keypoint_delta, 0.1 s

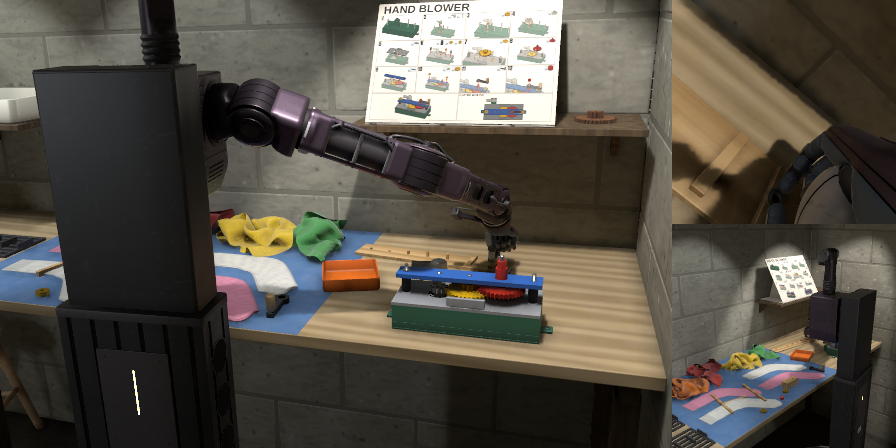R 348 560 1498, 0 100 0, 47 0 88, 5, tips 14 24 91, 15 47 92, 6 37 54, -8 33 49, -18 33 44. Base. Camera 579, -1 29 96, 100 4 0

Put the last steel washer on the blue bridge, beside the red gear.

R499482494503500505499500496t500500499i501496499m500501500r500501499l500501499 B500500500
